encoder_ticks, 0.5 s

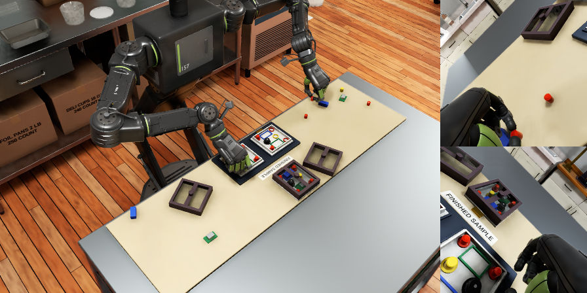R joints 87 48 -97 123 -133 68 -108, 465 -130 54, 2 0 -100, 98 22 2, 13, tips 17 27 106, 17 67 108, 6 43 73, -10 40 65, -22 39 58. L joints 74 89 -86 132 51 -57 51, 392 338 49, 0 5 -100, -100 5 0, 2, tips 18 -34 106, 19 -57 108, 6 -45 65, -10 -42 58, -22 -41 52. Torso joints 439. Base. Camera 1146 -780 1122, -53 45 -72, 65 76 0
3043,2599,940,3442,539,2816,815,13,17,27,106,17,67,108,6,43,73,-10,40,65,-22,39,58,2888,3057,1075,3554,2633,1394,2634,2,18,-34,106,19,-57,108,6,-45,65,-10,-42,58,-22,-41,52,439,0,0,2048

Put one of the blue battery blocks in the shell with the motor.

3038,2648,949,3502,511,2984,1021,16,17,26,106,16,69,108,6,43,74,-10,40,65,-21,39,59,2979,2777,998,3631,2540,1147,2851,0,18,-36,105,20,-53,106,6,-45,65,-10,-41,58,-21,-41,52,441,0,0,2048
